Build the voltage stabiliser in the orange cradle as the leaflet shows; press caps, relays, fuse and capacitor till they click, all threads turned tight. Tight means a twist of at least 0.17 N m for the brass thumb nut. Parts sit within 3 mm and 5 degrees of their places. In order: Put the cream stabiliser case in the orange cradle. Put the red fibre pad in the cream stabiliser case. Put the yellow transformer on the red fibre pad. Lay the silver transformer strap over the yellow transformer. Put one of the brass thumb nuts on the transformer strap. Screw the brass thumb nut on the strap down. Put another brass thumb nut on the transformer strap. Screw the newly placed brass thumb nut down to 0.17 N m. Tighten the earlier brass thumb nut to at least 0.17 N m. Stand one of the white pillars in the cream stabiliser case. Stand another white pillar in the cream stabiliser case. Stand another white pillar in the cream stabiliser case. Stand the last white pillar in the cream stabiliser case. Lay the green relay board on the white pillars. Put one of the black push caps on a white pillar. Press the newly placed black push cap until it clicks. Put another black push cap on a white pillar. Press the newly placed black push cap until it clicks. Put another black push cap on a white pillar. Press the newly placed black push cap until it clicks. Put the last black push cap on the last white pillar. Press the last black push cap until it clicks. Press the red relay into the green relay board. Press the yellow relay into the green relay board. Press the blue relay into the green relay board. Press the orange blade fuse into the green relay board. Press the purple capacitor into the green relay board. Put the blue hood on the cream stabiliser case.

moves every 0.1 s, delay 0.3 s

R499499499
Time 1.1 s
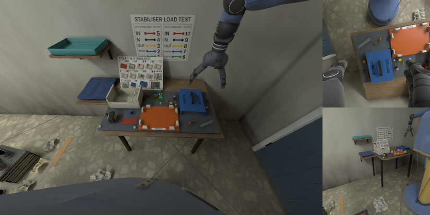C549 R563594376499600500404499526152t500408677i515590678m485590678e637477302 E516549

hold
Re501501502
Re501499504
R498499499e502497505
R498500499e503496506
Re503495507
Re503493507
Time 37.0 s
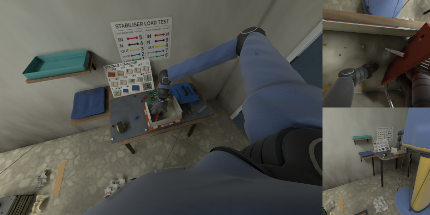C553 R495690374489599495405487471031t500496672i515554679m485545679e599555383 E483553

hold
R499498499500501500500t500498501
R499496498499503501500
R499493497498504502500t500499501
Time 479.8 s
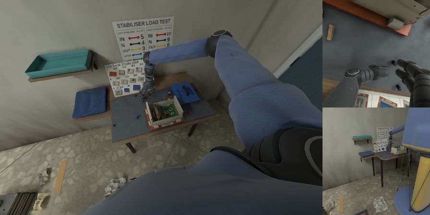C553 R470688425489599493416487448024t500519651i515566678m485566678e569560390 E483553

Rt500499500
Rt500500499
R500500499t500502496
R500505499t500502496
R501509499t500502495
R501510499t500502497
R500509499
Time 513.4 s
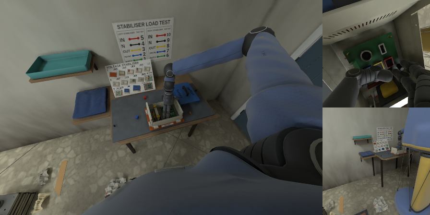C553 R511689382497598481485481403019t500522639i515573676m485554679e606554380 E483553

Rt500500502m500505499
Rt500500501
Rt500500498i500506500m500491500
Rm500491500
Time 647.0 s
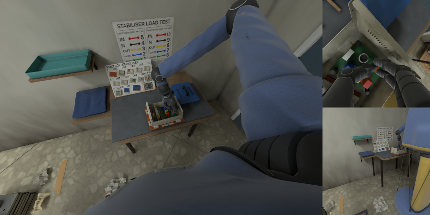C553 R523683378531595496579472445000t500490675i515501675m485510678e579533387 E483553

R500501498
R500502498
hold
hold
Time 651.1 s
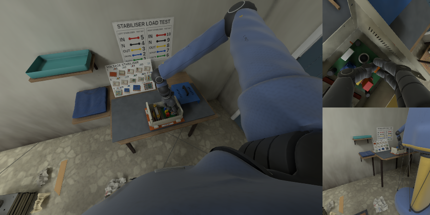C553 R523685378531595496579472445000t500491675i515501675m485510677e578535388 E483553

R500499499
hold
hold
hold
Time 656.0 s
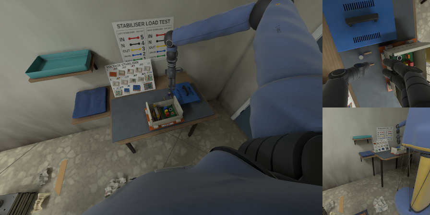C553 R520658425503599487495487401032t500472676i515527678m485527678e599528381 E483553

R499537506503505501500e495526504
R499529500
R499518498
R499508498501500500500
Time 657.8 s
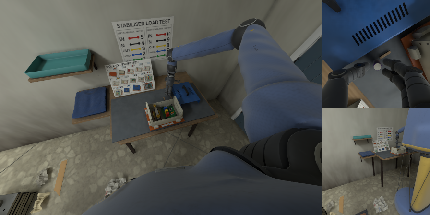C553 R519689437498600493468493405032t500472676i515527678m485527678e594548384 E483553

R499498499500499500500t500503500i500497500m500497500
Rt500504500i500496500m500496500
Rt500504500i500496500
R500499498500501500500t500504500i500496500m500496500
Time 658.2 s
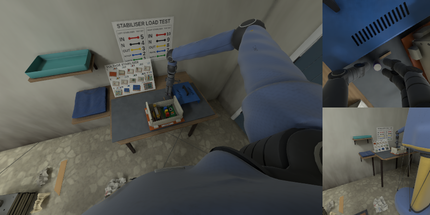C553 R519689437498600493469493405032t500472676i515526678m485527678e595548384 E483553

Rt500504500i500496500m500496500
R499498499501500500500t500504500i500496500m500496500
R499498499t500504500i500496500m500496500
Rt500504500i500496500m500496500
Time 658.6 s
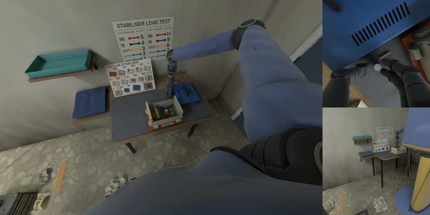C553 R520689437498600493468493405022t500477676i515522678m485522678e595549384 E483553

Rt500504500i500496500m500496500
Rt500499500i500499500m500496500
Rt500501500m500501500
Rt500505498i500497499m500498499
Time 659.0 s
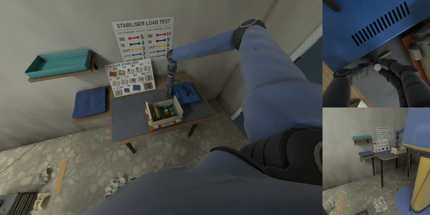C553 R519689437498600494469493405013t500482676i515518678m485517678e595549384 E483553

Rt500510497i500494498m500495498
Rt500510496i500492497m500493497
Ri500492497m500492497
Rt500509496i500491497
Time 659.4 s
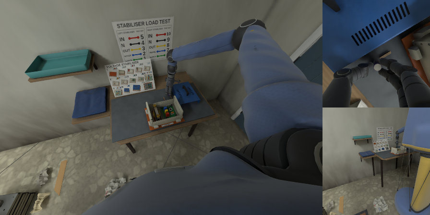C553 R519689437498600494469493405012t500482676i515517678m485517678e595548384 E483553

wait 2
R499489499t500513495i500489496m500489497
R499477499t500514494i500488495m500489496
R500462499m500489496e503479498
R501452498t500515494
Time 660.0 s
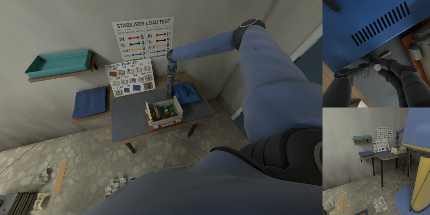C553 R519689437498600494469493405010t500484676i515516678m485516677e595549384 E483553

R500447496499503499500i500488496
R499450493499507499500
R499461488499514499500
R500472483499521500500e516494493
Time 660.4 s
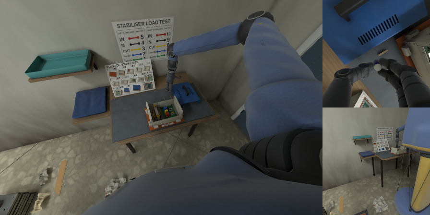C553 R520676437497600494469494405009t500484676i515516677m485515677e598540382 E483553

R500485476499530500500e520501492
R500491471500536500500e523507491
R500497467499539500500e523511491
R500498467499541500500e522512491
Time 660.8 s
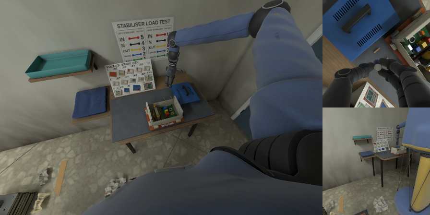C553 R520660433497600494451493413009t500484676i515516678m485515677e604534380 E483553

R500499467499542500500e521512491
R500499466499542500500e517512492
R500499467499542500500e517510492
R500499466499542500500e516510492
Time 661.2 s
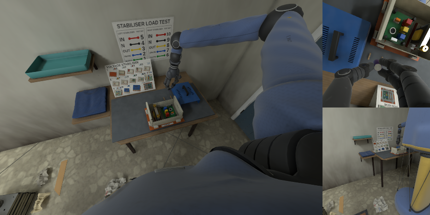C553 R520658421494600497412493453009t500484676i515516678m485515677e614536375 E483553

R500499466499541500500e514509493
R499498467499540500500e510507495
R499499468499540500500e508506496
R500504470500538500500e506510497
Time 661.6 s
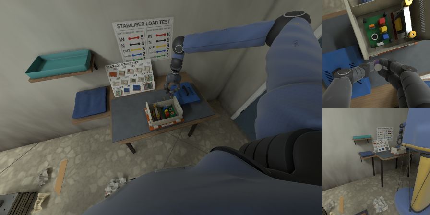C553 R520657407493600501401493513009t500484676i515516678m485515677e621540372 E483553

R500510472500535500500e502510499
R500519475499530500500e499513501
R499528480499524500500
R499534487499516500500
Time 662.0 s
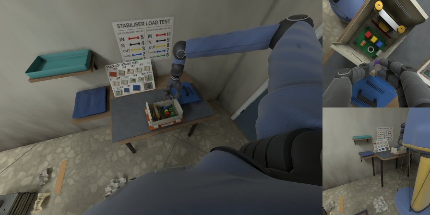C553 R520658395494600505424493565009t500484676i515516678m485515677e624543371 E483553

R499533493500509500500
R500526496
R500517497
hold
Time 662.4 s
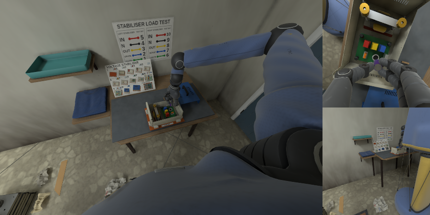C553 R520670387496600505452494587009t500484676i515516678m485515677e623550372 E483553

R499501498
hold
hold
hold
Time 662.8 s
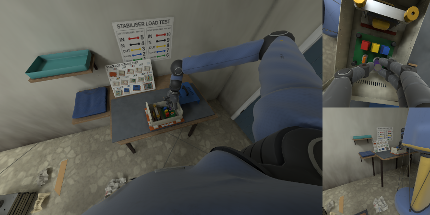C553 R520678386497600506455494589009t500484676i515516678m485515677e622555372 E483553

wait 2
R499499500501500500500
R498500500502499499500
R498502500
R498502499
R499501499
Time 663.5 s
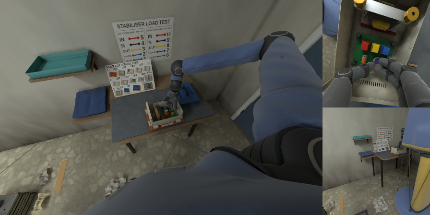C553 R520679386496600506455493589009t500484676i515516678m485515677e622555372 E483553

Rt500514494i500487495m500489496
hold
hold
hold
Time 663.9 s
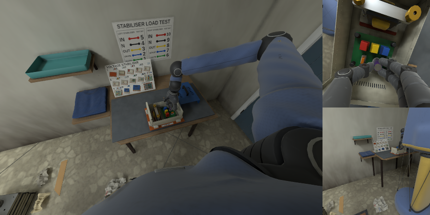C553 R520680386497600507454492588009t500484676i515516678m485515677e621556373 E483553

R499500499
hold
hold
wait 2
R499500498
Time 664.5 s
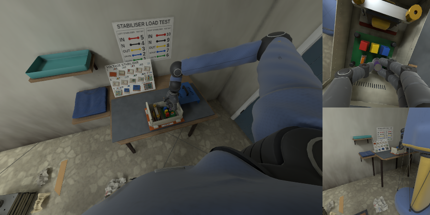C553 R520680386497600507454492588008t500484676i515516678m485515677e621556373 E483553

hold
hold
R500499499
hold
hold
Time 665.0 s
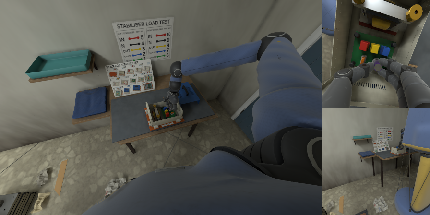C553 R520680386497600507454492588008t500484676i515516678m485515677e621556373 E483553

R499501499
R499502499e501499500
hold
hold
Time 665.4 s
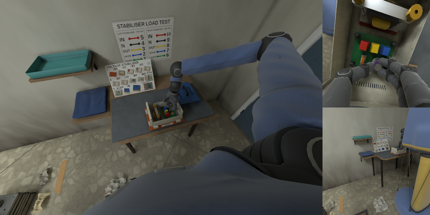C553 R520680386497600507454492588008t500484676i515516678m485515677e621556373 E483553

R500503499
R500505498
R500507498
R500507499
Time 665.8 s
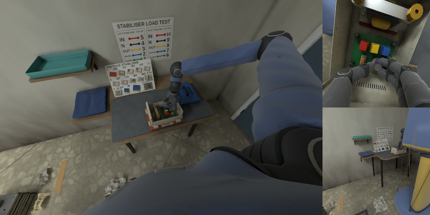C553 R520681386497600507454492588008t500484676i515516678m485515677e620555373 E483553

R500506499
hold
hold
R500501498t500510496i500490496m500492497
